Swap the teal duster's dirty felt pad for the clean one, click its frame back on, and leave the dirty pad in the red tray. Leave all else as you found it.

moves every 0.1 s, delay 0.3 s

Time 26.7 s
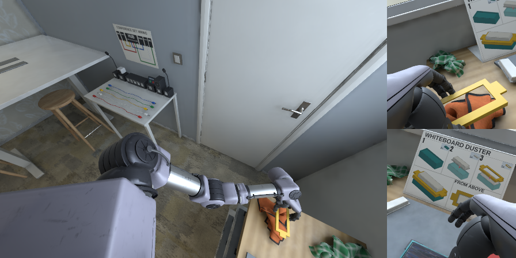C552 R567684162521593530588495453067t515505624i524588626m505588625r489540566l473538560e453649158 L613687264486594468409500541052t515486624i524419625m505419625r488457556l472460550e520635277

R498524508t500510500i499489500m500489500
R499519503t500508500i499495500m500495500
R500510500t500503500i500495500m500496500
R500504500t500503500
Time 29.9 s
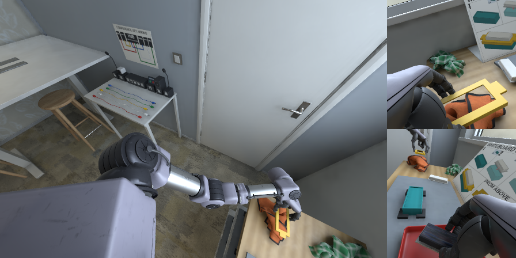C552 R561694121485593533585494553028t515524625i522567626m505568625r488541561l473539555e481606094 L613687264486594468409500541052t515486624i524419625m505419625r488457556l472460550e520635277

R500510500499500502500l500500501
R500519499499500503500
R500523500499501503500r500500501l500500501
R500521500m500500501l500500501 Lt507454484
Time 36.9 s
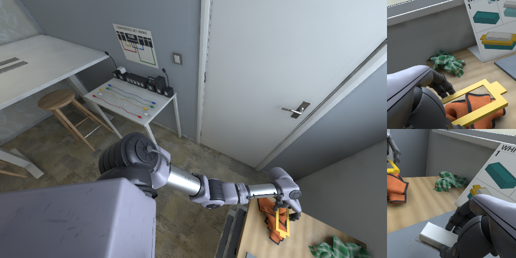C552 R587692184501593536599495510026t515526624i522567625m505567625r488542556l472540551e484653163 L613687264486593468409500541052t515487624i524420625m505420625r488457556l472460550e520635277

R466502480500526500500t500501500r500499503l500499503
R473502484500521500500t500501500i500499500r500499503l500499503
R486501491499512500500i500499500r500499503
R496501497t500501500i500500499m500500501r500500503l500499502
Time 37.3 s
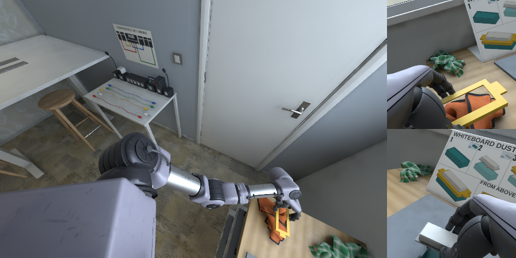C552 R570692173517593533594495466028t515525624i522568625m505568625r488541559l473539554e460651166 L613687264486594468409500541052t515487624i524420625m505420625r488457556l472460550e520635277

Ri500501500r500500502
hold
R499501500500500501500t501501500r500500501l500500501
R500505499502499505500i500499500 Lt507453484
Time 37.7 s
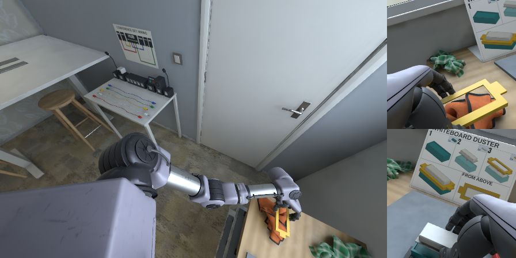C552 R565693169521593529588495453029t515524625i522568625m505568625r489541563l473538557e451649170 L613687265486594468409500541052t515487624i524420625m505420625r488457556l472460550e520635277

R501509497503499508500r500500501
R502510497503499507500
R501511499502500505500
R501508500
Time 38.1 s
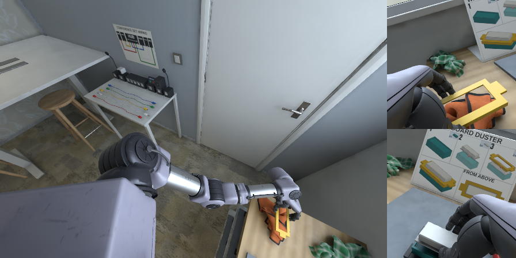C552 R565694169517594531588499453030t515524625i522569625m505569626r489541564l473538558e453649169 L612687264486594468409500541052t516487624i524420625m505420625r488457556l472460550e520635277

R503503501t499501499
R503501501l500500501
R503500501
R501501501500499497500t500502500
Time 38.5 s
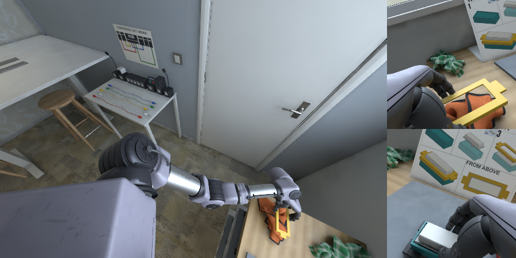C552 R565698169511594533588506454030t515524625i522569625m505569626r489541564l473538558e456650166 L613687264486594468409500541052t516487624i524420625m505420625r488457556l472460550e520635277

R499502500501499495500t501505500i500498500m500498499l500500499
R498503500501500494500t502507499i500497499m500497499r500500498l500500498
R499503500501500495500t501505499m500498499r500500497 Lt504453484m500523493
R498502500501500497500l500500498
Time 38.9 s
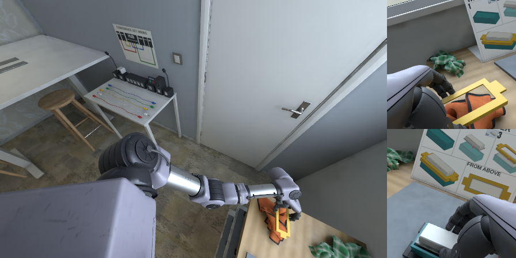C552 R566699169513593533589504454030t514523624i522569625m505569626r489541564l473538559e457651166 L613687264486594468409500541052t516487624i524420625m505420625r488457556l472460550e520635277

R497502499t501503500i500498500
hold
Rt501504499
Rm500499500
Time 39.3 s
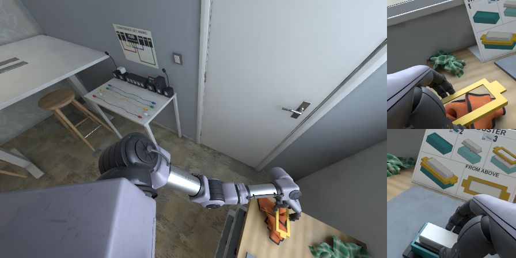C552 R566699169519592535589499454028t515524624i522568625m505568625r489541562l473538556e453649165 L613687264486594468409500541052t516487624i524420625m505420625r488457556l472460550e520635277

Rt500503499i500499500r500500501
Rt500502500
Rt500501500m500499500r500500501
R500502500t500499500i500500499m500501500r500500499
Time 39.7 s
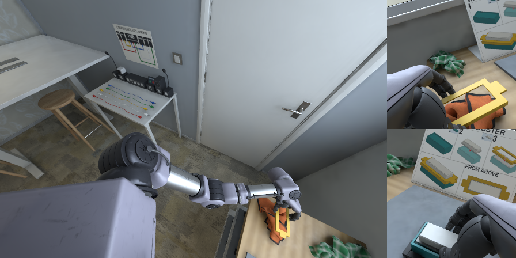C552 R565699169519592535589499454028t515524624i522568625m505568625r489541561l473538556e453649165 L613687264486594468409500541052t516487624i524420625m505420625r488457556l472460550e520635277

Ri500501500r500500499
R499500500t500499500i500502500m500502500
R499495500t500499500m500503501
R500488500t500497500i500503500m500505501
R501480500t500494500i501507500m500507500r500500501l500500501
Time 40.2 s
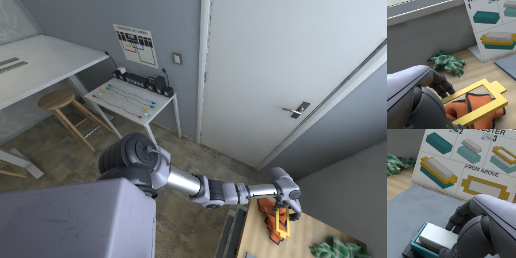C552 R566700169519592535589499454030t515523624i522568625m505567624r489541561l473538556e453649165 L613687264486594468409500541052t516487624i524420625m505420625r488457556l472460550e520635277

R501472500t500491500i501510500m500510500r500500503l500500502 Lt503453484
R500464500t500489500i501511500m500511500r500500504l500500503
R500458500t500489500i501511500m500511500
R500462500t500492500i501509500m500508500l500500502
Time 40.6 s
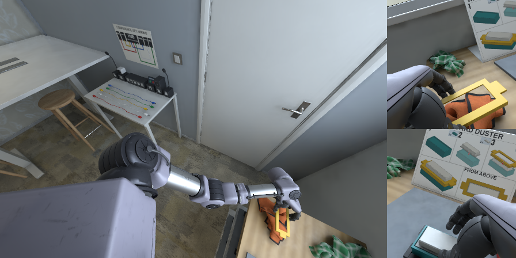C552 R565695169519592535589499454037t515520624i523572625m505573625r489540561l473538556e452649165 L613687264486594468409500541052t516487624i524420625m505420625r488457556l472460550e520635277

R501472500m500505500
R500485500i500502500
R500495500 Lt507453484m500524492
hold
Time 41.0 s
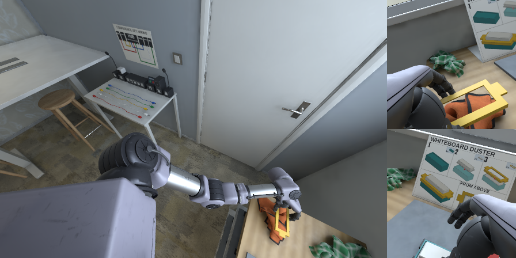C552 R565678169519592535589499454063t515507624i524586625m505586625r489540565l473538559e453649164 L613687264486594468409500541052t513487624i524420625m505419625r488457556l472460550e520635277

hold
B500499500
Rr500500501 B497495499
B492488498
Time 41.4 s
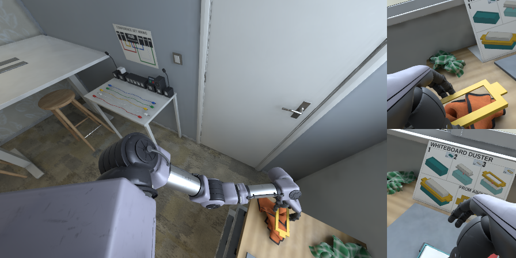C552 R565674169519592535589499454067t515506624i524588625m505588625r489541565l473538560e454650164 L613687264486594468409500541052t514487624i524420625m505419625r488457556l472460550e520635277

B485478497
B479470496
B474462495
B471455494
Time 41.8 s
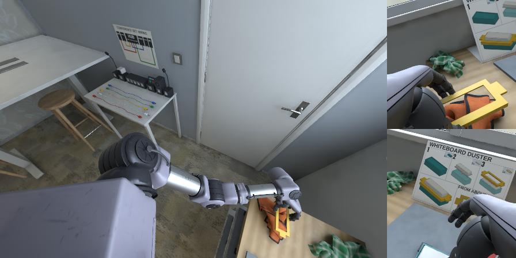C552 R566675169519592535589499454067t515505624i524588625m505588625r489540566l473538560e454650163 L613687265486594468409500541052t514487624i524420625m505419625r488457556l472460550e519635277

B467450493
B464447492
B463444492
Lt507453484 B464445493
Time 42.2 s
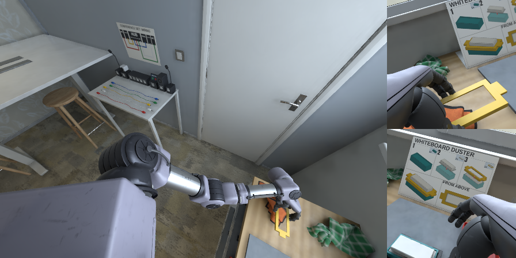C552 R565675169519592535589499454067t515505624i524588625m505588625r489541566l473538560e454650164 L613687265486594468409500541052t514487624i524420625m505419625r488457556l472460550e520635277

B464446493
B465448493
B467452493
B470456493
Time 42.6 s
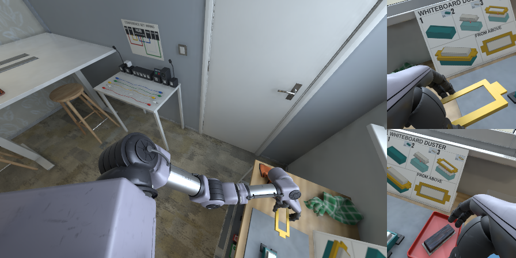C552 R565675169519592535589499454067t515505624i524588625m505588625r489541566l473538560e454650164 L612687264486594468409500541052t514487624i524420625m505419625r488457556l472460550e520635277

B474461494
B479469496
B485478497
B491487498
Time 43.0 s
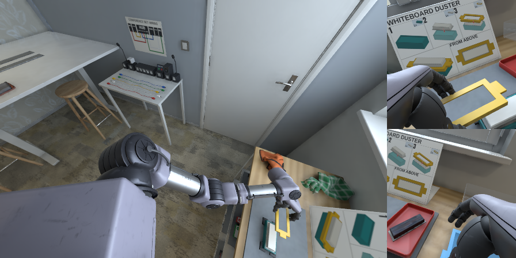C553 R565675169519592535589499454067t515505624i524588625m505588625r489541566l473538560e454650164 L612687264486594468409500541052t516487624i524420625m505420625r488457556l472460550e520635277

hold
hold
hold
hold
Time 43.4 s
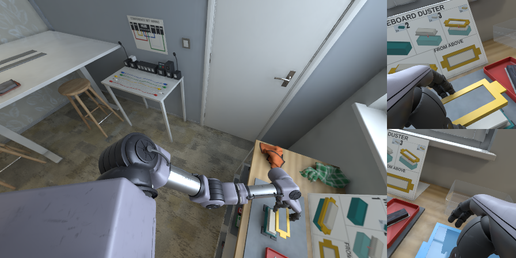C552 R565675169519592535589499454067t515505624i524588625m505588625r489541566l473538560e454650164 L612687264486594468409500541052t516487624i524420625m505420625r488457556l472460550e520635277

hold
hold
hold
L494507498501500498500
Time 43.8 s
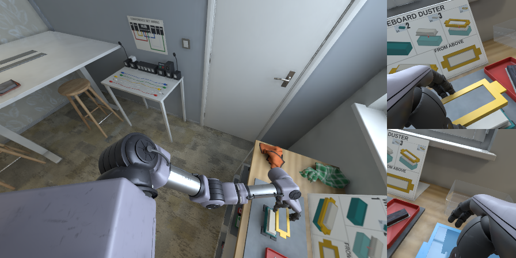C552 R565675169519592535589499454067t515505624i524588625m505588625r489541566l473538560e454650164 L613687265486594468409500541052t516487624i524420625m505420625r488457556l472460550e520635277

L487515495502500497500
L484521494503500497500
L487521495502500496500
L493518497501500497500
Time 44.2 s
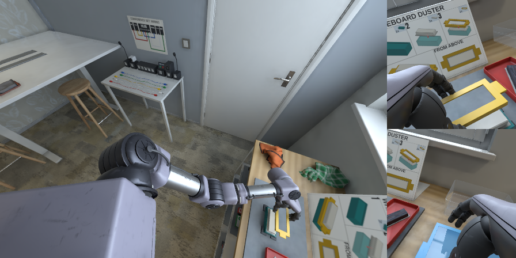C552 R565675169519592535589499454067t515505624i524588625m505588625r489541566l473538560e454650164 L612688264487594468409501541052t516487624i524420625m505420625r488457556l472460550e518636276

L497514499
L500510500
L501508501
L500505502t504453484i498525494m500523493
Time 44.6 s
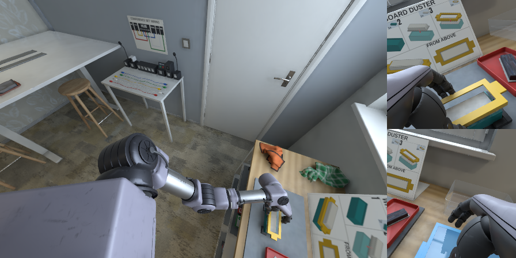C552 R565675169519592535589499454067t515505624i524588625m505588625r489541566l473538560e455650164 L607697262491595471409504541052t516487624i524420625m505420625r488457556l472460550e512640273

L499502503
L499502503497500498500
L499503502495500497500
L498502500
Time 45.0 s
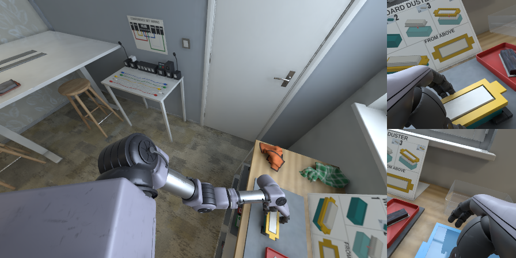C552 R565675169519592535589499454067t515505624i524588625m505588625r489541566l473538560e454650164 L607700262491595471409504541052t516487624i524420625m505420625r488457556l472460550e512640274

L497500497
L498501496502500499500
L499501497504500498500
L501501498
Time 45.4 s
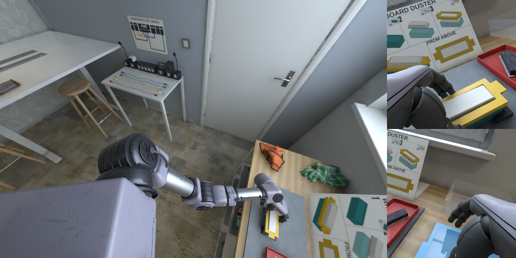C552 R565675169519592535589499454067t515505624i524588625m505588625r489541566l473538560e454650164 L606701263494594467409509541052t515487624i524420625m505420625r488457556l472460550e511641276

L503501498501500501500
L504502499502500504500
L503502500503500506500
L501502501503500505500
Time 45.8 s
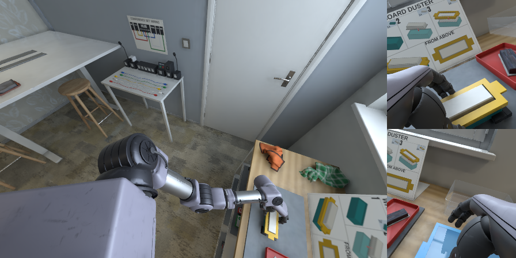C552 R565675169519592535589499454067t515505624i524588625m505588625r489541566l473538560e454650164 L606701262496595470409509541052t515487624i524420625m505420625r488457556l472460550e510641274

L500502502
hold
hold
L500500500
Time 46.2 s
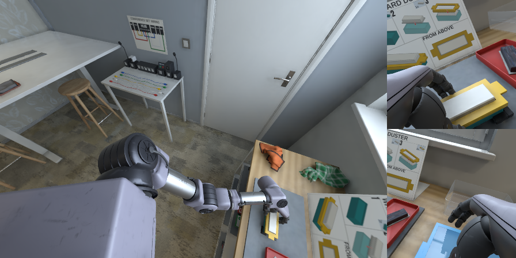C552 R565675169519592535589499454067t515505624i524588625m505588625r489541566l473538560e454650164 L607702262489596473409501541052t515487624i524420625m505420625r488457556l472460550e514639273

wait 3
L500500501
hold
L500499501
hold
hold
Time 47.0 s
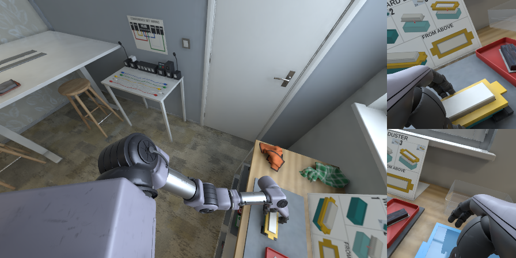C552 R565675169519592535589499454067t515505624i524588625m505588625r489541566l473538560e454650164 L607703262489596474409501541052t515487624i524420625m505420625r488457556l472460550e514639274

hold
Lt503475495i499513498m500512497
Lt500501500i500501500m500501500
Li500499500m500499500
hold
Lt500499500i500499500m500499500
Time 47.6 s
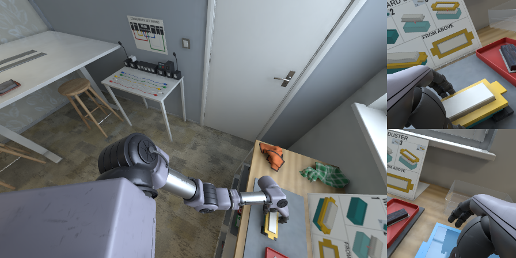C552 R565675169519592535589499454067t515505624i524588625m505588625r489541566l473538560e454650164 L607702263489596474409501541053t515487624i524419625m505419625r488457556l472460550e514639274

Lt500499500i500499500m500499500
Lt500503499i500495500m500495500
Lt500508500i501492500m500491500r500502504l500501504
Li501492500r500503506
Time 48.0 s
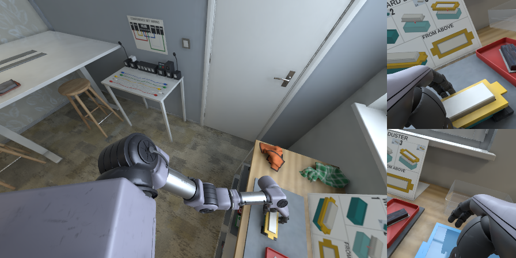C552 R565675169519592535589499454067t515505624i524588625m505588625r489541566l473538560e454650164 L607702263489596474409501541058t515490624i524417625m505417625r488457556l472460550e514639274

Lt500503500i500497500m500497500r500503507l500501504
L500499500t500499500i500501500m500501500r500501506l500501505
L500496500t500498500m500503500
L499492499499500500500t500498500i500503500m500503500l500501504
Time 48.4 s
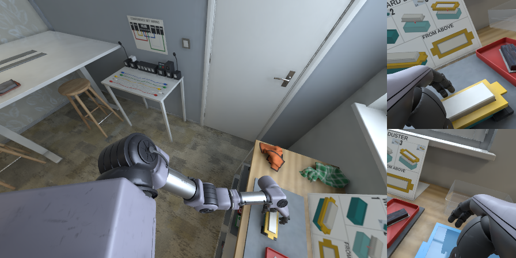C552 R565675169519592535589499454067t515505624i524588625m505588625r489541566l473538560e454650164 L607702263489596474409501541073t515497624i525409625m505409625r489460561l472461554e514639274

L498487496498500499500r500500501
L496488492496500499500
L493493488494500498500
L494497490494500498500
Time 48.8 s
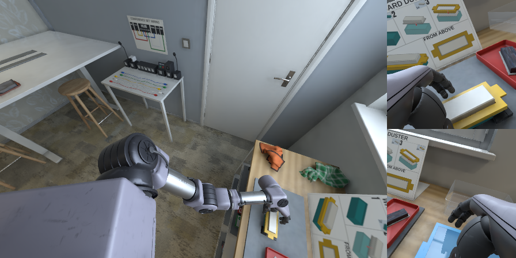C552 R565675169519592535589499454067t515505624i524588625m505588625r489541566l473538560e454650164 L606700262489596473409501541068t515495624i524412625m505412625r489460565l473462559e513639273

L496500495
L500500499
hold
hold
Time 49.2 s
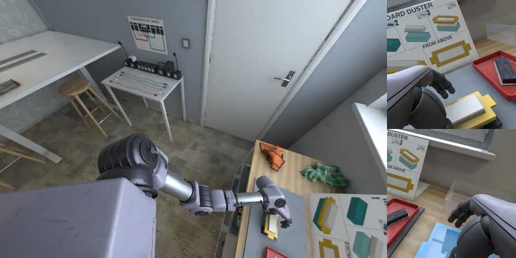C552 R565675169519592535589499454067t515505624i524588625m505588625r489541566l473538560e455650164 L604697258492594466409507541067t515494624i524412625m505412625r489460566l473462559e509641272

Lt500495500i500504500m500504500
L500501500t500492500i499507500m500507500
Lt500489500i499510500m500510500
L500501500t500489500i499510500m500510500
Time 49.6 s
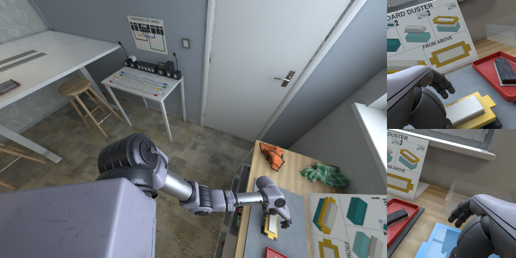C552 R565675169519592535589499454067t515505624i524588625m505588625r489541566l473538560e454650164 L604697258492594466409507541067t515494624i524413625m505412625r489460566l473462559e509641272

L500501500t500489500i499511500m500511500
L500501500500501500500t501500500i500501500m500501500
L501501500t501495500i500503500m500503499r500500499l500500499
L501501501t500501500i500502500m500503500r500500501l500501500
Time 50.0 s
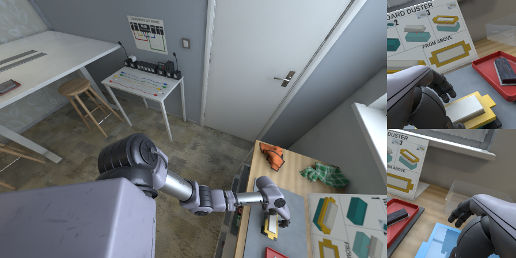C552 R565675169519592535589499454067t515505624i524588625m505588625r489541566l473538560e454650164 L604698258492594466409507541043t515482624i523424625m505424626r489460566l473462559e509641272

L500504501t499497500i500505500m500505500
L499507500i500501500m500501500r500500501l500500501
L500509500t500492499i500503499m500502499r500499498l500499499
L499512500t501486498i500506499m500504499r500500497l500500497
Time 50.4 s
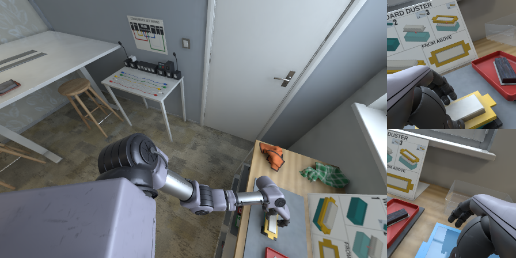C552 R565675169519592535589499454067t515505624i524588625m505588625r489541566l473538560e454650164 L605698258491594466409507542035t515478624i523429625m505429625r489460566l473463559e510641272

L497513499t500484497i499507499m500505499r500500497
Lr500500497l500500498
L496507499t498484497m500504499r500500497l500500498
L496501499r500500497l500500498
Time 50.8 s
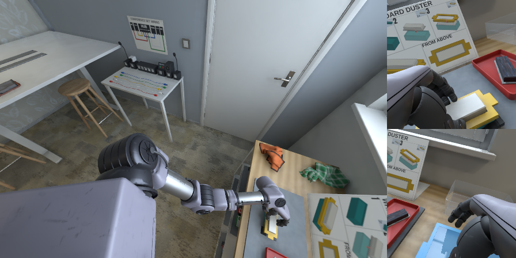C552 R565675169519592535589499454067t515505624i524588625m505588625r489541566l473538560e454650164 L605699258491594466409507542031t518478624i522433625m505432624r489460564l473462558e511641273

L496496499i500505498m500505499r500500497l500500498
L498493499t500489497m500505499r500499497l500500498
L500494500t501497499i500502499m500502500r500499497l500499498
L501497500t501498499i500501500m500501500
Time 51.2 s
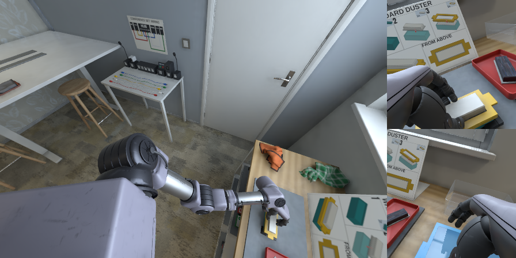C552 R565675169519592535589499454067t515505624i524588625m505588625r489541566l473538560e454650164 L605699258491594466409506542027t516474624i522433625m505432624r489460561l473463555e510641273

Lt501499500r500499500l500499500
L500499500t501497500m500502500r500500502
L500500500i500502500r500500501
L500503500t500499500i500501500m500501500
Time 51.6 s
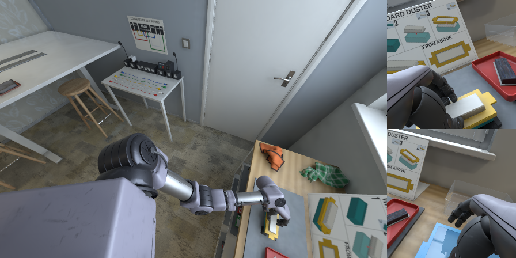C552 R565674169519592535589499454067t515505624i524588625m505588625r489541566l473538560e454650164 L604697258491594466409507542027t516474624i522433625m505432625r488459557l473462553e509641272

L500505500t500500499i500499500m500500499r500500499
L500503500t500501500m500499500r500500499
L501499501i500498500m500498500
L502486502t500501500i500498500
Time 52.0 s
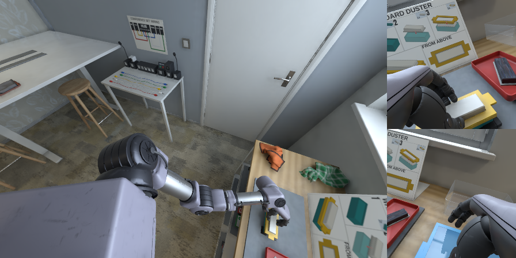C552 R565675169519592535589499454067t515505624i524588625m505588625r489541566l473538560e454650164 L604698258491594466409507542028t517475624i522433625m505432625r488459558l473461553e510641272

L505472504500500501500t500503500i500497500m500497500
L512464509501500503500t499507500i501493500m500493500r500501503l500501502
L519463515501499504500t499510500i501489500m500490500r500501505l500501504
L521466517501499504500t499512500i501488500m500488500r500501506l500501504
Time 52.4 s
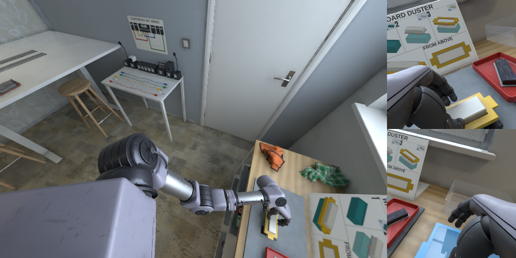C552 R565675169519592535589499454067t515505624i524588625m505588625r489541566l473538560e454650164 L605694259491594466409507542031t517476624i522431625m505430625r488459558l473461553e510641272

L516474514501500504500t499512500i501488500m500489500r500500505l500500503
L508486507t499512500i501489500m500489500l500500502
Lt500512500i501489500m500489500r500500502
Lt500512500i501489500m500489500l500500501
